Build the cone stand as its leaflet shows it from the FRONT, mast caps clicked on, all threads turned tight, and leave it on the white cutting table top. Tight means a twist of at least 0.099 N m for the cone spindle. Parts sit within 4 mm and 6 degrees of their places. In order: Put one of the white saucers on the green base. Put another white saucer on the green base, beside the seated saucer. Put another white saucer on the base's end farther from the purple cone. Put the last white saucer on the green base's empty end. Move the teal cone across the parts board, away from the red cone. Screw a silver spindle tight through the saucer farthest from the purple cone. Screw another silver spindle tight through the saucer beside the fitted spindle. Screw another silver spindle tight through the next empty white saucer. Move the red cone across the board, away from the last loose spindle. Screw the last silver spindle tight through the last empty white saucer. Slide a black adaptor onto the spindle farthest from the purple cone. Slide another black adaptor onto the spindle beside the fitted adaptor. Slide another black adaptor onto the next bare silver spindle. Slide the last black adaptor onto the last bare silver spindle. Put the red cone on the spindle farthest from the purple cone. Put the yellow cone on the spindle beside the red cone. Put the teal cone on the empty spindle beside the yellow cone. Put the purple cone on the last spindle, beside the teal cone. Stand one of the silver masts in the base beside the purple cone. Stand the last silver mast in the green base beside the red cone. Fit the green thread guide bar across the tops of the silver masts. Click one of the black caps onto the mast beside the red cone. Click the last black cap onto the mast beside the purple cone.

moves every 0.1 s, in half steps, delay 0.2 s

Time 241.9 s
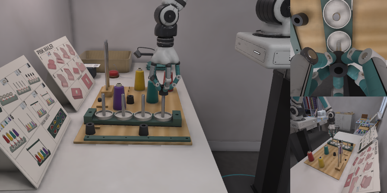C521 R516579487500600500587500549026t500479646i520494646m512517647r487517646l480494646e575435502

hold
R502500502
R502502502
R502504502
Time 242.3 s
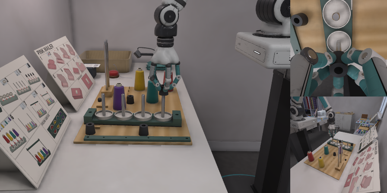C521 R516580487500600500587500548025t500479646i520494646m512516646r488517646l480494646e575435502

R502504502
R502506500
R502506500
R502506502
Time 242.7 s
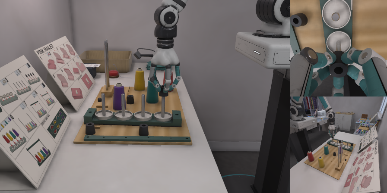C521 R516581487500600500588500548025t500479646i520494646m512516646r488517646l480494646e574436501

R502506502
R502504502
hold
hold
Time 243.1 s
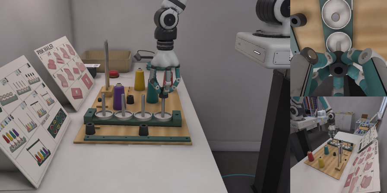C521 R516583487500600500588500548025t500479646i520494646m512516646r488517646l480494646e572436501

R502526502
R502554502
R502570502
R502570502
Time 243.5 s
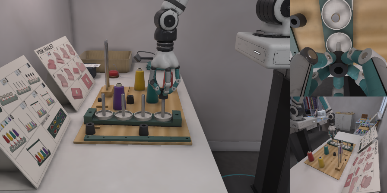C521 R516587487500600500587500548025t500479646i520494646m512516646r488517646l480494646e568440500

R504558503
R504540501
R502522500
R502512502
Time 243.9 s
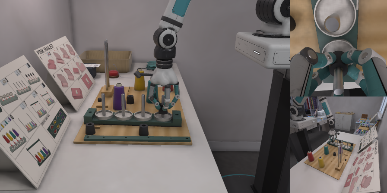C521 R516601487500600500588500548025t500479646i520494646m512516646r488517646l480494646e560447498

hold
hold
hold
hold
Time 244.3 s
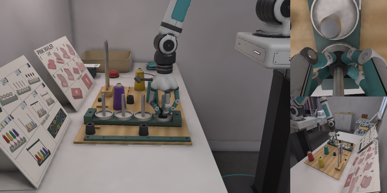C521 R516603487500600500588500548026t500479646i520494646m512516646r488517646l480494646e559448498

Rt500508496i490503495m493490494r506492496l511504495
Rt500503499i496501499m498497499r502497499l504501499
R502500502500502500500t500499500i501500500m501500500r500501500l499500500
hold
R502498500m500500499r500500499
R502492500t500499500i501500500m500501500r500501500l499500500
R500466500500498500500t500497500i503499500m501502500r498502500l497499500
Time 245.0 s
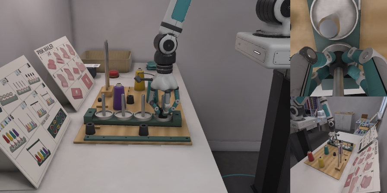C521 R516603487500600500588500548029t500478647i521493646m514518647r487518646l479493647e559448498

R498436498500496500500t500493500i506498500m504505500r496505500l494498500
R497412493500494500500t500495500i505498500m503505500r497504500l495498500
R494406489500494500500
R487420482500490500500
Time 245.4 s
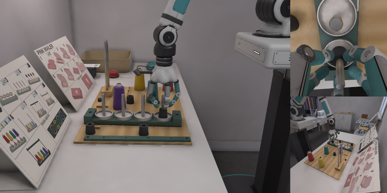C521 R515588485500600500586500550040t500472647i526492646m517522647r484522646l473492647e566441499

R480444472500486500500
R473476465500482498500
R468506458500480498500
R461538451500476500500
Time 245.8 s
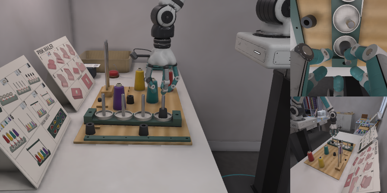C521 R511579480500600500581500558041t500472647i527491646m517523647r483523646l473491647e572437498

R458560445500472502500
R460570447500474500500
R465568452498476500500
R474560463498482502500
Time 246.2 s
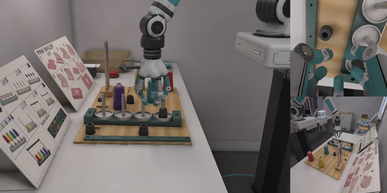C521 R502590468501600501569499573041t500472647i527491646m517523647r483523646l473491647e561448490

R484548477500488502500
R494526489500494502500
R500508498
R502498502
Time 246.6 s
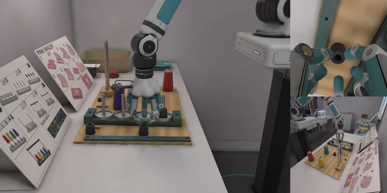C521 R497601462501600501561499579041t500472647i527491646m517523647r483523646l473491647e555457486

hold
R502500502
R500506502
R499514504
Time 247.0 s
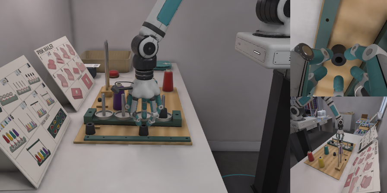C521 R497601462500600501561500579041t500472647i527491646m517523647r483523646l473491647e555458486

R499520504
R502524502
R502522502
R502516502
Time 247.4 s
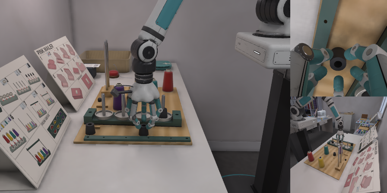C521 R497606462500600501561500579041t500472647i527491646m517523647r483523646l473491647e553461485

R502508502
hold
hold
hold
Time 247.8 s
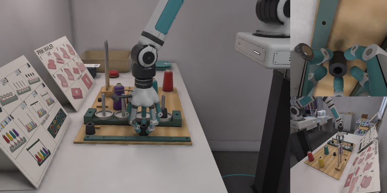C521 R497608462500600501561500579041t500472647i527491646m517523647r483523646l473491647e552462485

Rt500504500i497501500m498497500r501498500l504501500
Rt500505500i496501500m497495500r502497500l505502500
Rt500505500i496501500l505502500
Rt500505500i495501500m496495500r503497501l506502500
Rt500505500i496501500m496495500r503497501l506501500
Rt500505500i495502500m496495500r503496500l506502500
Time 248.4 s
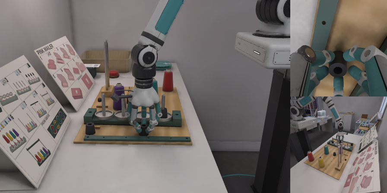C521 R497608462500600501561500579032t500477647i524492646m514519647r485520646l477493647e552462485

Rt500500499i495502500m499499499r503495499l501500499
Ri498501500r501498500
Rt500506498i495502497m494492496r504494497l509503496
Rt500511496i489503494m491488493r507490494l515505493
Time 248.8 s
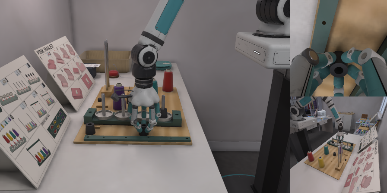C521 R497608462500600501561500579028t500478647i520493647m513518647r487518648l479493647e552462485

Rt500513494i485505491m489485491r510487491l519506491
Rr510487491
R501484504
R502458511r509487492
R503432521498500500500
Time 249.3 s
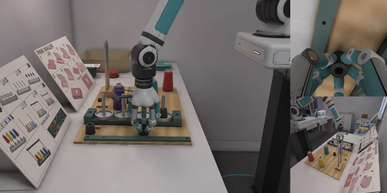C521 R497608462500600501561499579025t500481647i519494646m512517647r488517647l481494647e552462485

R501414531
R500408538
R501408545500498500500
R502414549
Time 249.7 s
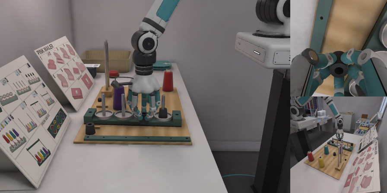C521 R497593467500600500561500579025t500481646i519494646m512517647r488517647l481494647e559450491

R501424555
R501448557
R501478555502498500500
R500504547
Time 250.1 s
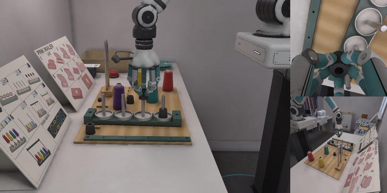C521 R497576478500600499561501580025t500481646i519494646m512517647r488517647l481494647e567441499

R502524537
R502526527
R502514512
R501502504500500500500
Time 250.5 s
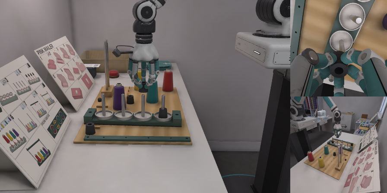C521 R497578487500600500560500580025t500481646i519494646m512517647r488517647l481494647e565442502

Rm488486491r508486492l517504491
hold
hold
R500498500
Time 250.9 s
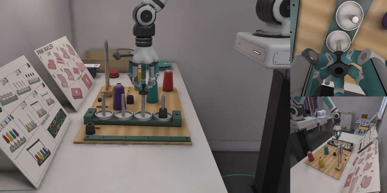C521 R497579488500600500560500580025t500481646i519494646m512517647r488517647l481494647e565442502

R500500500
R502502500
R502504502
R502506502
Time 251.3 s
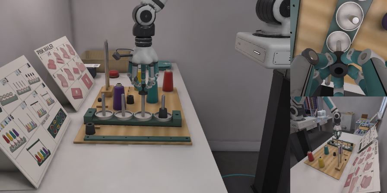C521 R497580488500600500560500580025t500481646i519494646m512517647r488517647l481494647e565442502

R502506502
R502506500
R502506500
R502506502
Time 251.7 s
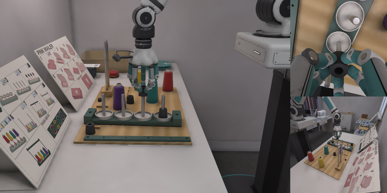C521 R497581488500600500560500580025t500481646i519494646m512517647r488517647l481494647e564443501

R502504502
hold
hold
hold
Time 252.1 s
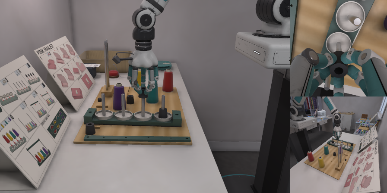C521 R496583487500600500560500580025t500481646i519494646m512517647r488517647l481494647e563444501

R502526502
R502554502
R502570502
R502570500
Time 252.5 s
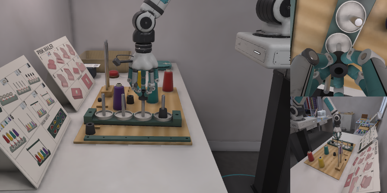C521 R497589488500600500560500580025t500481646i519494646m512517647r488517647l481494647e560447501

R502558500
R502540502
R502522502
R502512500
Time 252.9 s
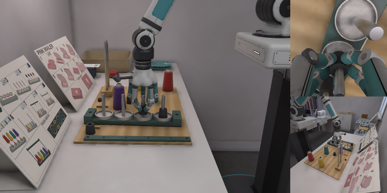C521 R496601487500600500560500580025t500481646i519494646m512517647r488517647l481494647e553454499

hold
hold
Rt500508496i489503494m492489493r507490494l513504493
R502500502t500503499i496501498m497496498r503496498l505501498
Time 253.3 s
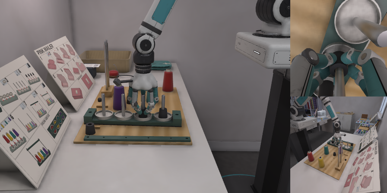C521 R496603487500600500560500580025t500481646i519494646m512517647r488517647l481494647e552455499

R502500502500502500500t500499500i501500500m500501500r499500500l499500500
Rr499500500
R502498502m500501500r499500500
R502492502t500499500i501500500r500501500l499500500
R501466504498498500500t500497500i503499500m502502500r499502500l498499500
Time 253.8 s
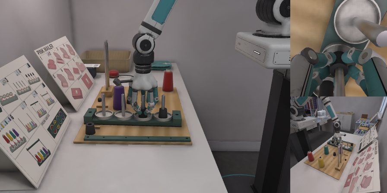C521 R496603487500600500561500580028t500479647i521494647m513519648r487518647l479494648e552455499

R501438506498496500500t500493500i506498500m504505499r496505499l493497499
R500414512500496500500t500493500i506498500m504505499
R499406518500494500500t500496500r498503500
R493418527500490500500i502499500m501501500r499501500l498499500
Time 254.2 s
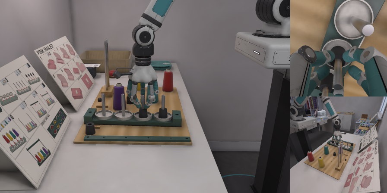C521 R496592489500600500559500581039t500473647i525492647m516522647r484522646l474492647e558448501

R492442539500486500500
R484468562500478498500
R476486583500470498500
R474498597500466500500
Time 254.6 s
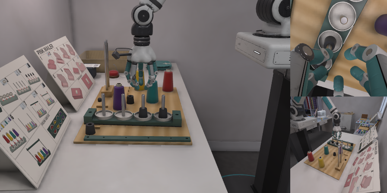C521 R494578497500600500549500587041t500472647i527491647m517523647r483523647l472491647e564442506

R473504601500464502500
R473508601502464500500
R474512595502464500500
R479528580500470500500
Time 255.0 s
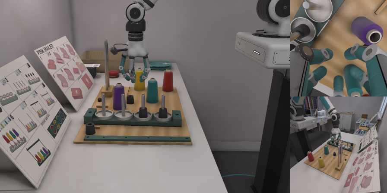C521 R488579518500600499525501597041t500472647i527491647m517523647r483523646l472491647e560445516

R484546562500478500500
R489566545502484502500
R492576535502486502500
R496572526502490500500
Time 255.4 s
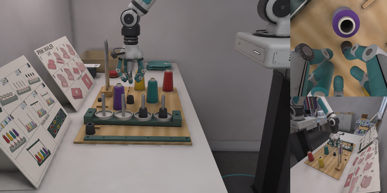C521 R483591533500600499506501600041t500472647i527491647m517523647r483523646l472491647e554453523

R497556518500494500500
R500530510
R501508504
R502498500502500502500
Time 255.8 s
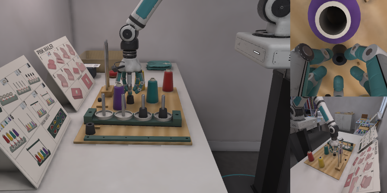C521 R482602537501600499501501600041t500472647i527491647m517523647r483523646l472491647e548461526

hold
hold
hold
hold
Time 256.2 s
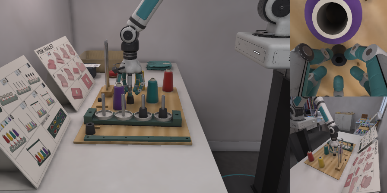C521 R482601537500600500501500600041t500472647i527491647m517523647r483523646l472491647e548461526

hold
R500498500
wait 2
R502498500
hold
R502502500
R502510500
R502518500
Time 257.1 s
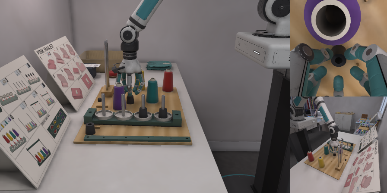C521 R482601536500600500501500600041t500472647i527491647m517523647r483523646l472491647e548461526

R502522500
R502522500
R502520500
R502514500
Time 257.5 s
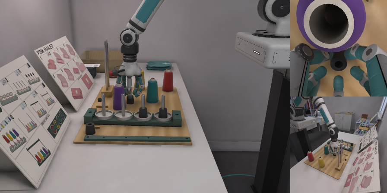C521 R482606536500600500501500600041t500472647i527491647m517523647r483523646l472491647e546464526

hold
hold
hold
Rt500504500i497501500m498497500r502497500l504501500
